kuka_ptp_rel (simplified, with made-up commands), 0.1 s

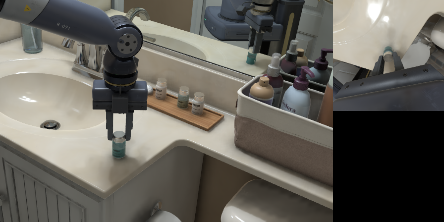R joints 77 45 68 0 66 108, 178 -520 58, 0 0 -100, -9 -100 0, 27. Torso joints 491. Camera -612 -444 578, 85 -19 -50, -18 -98 7

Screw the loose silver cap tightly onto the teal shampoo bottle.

PTP_REL {A1 0.01, A2 -0.17, A3 -0.36, A4 -0.06, A5 0.64, A6 1.20}
GRIP(0.5)
